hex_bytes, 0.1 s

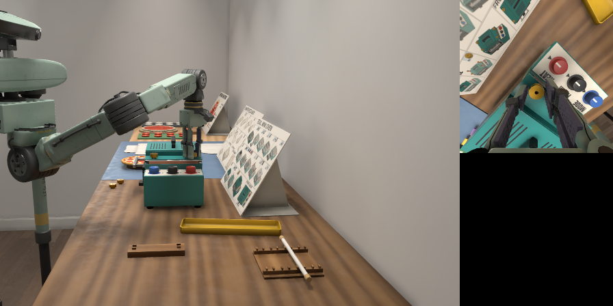R -119 299 1485, 0 100 0, -65 0 -76, 33. Base. Camera 473, 0 20 98, 100 -2 0

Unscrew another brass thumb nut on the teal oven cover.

7FB7FF8058017FC9E8D2E800800800
